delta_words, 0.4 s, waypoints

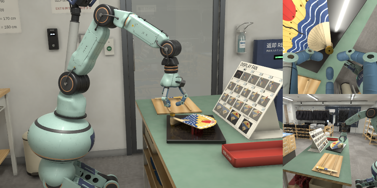R 123 342 1257, 0 100 0, -100 0 8, 35, tips 0 -25 133, 22 13 132, -22 13 132. Base. Camera 452, -1 22 98, 100 3 0

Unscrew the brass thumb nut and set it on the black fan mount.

R right 4 down 48 near 3 cw 6 close 1t500501500i499500501m501500501 B500500500
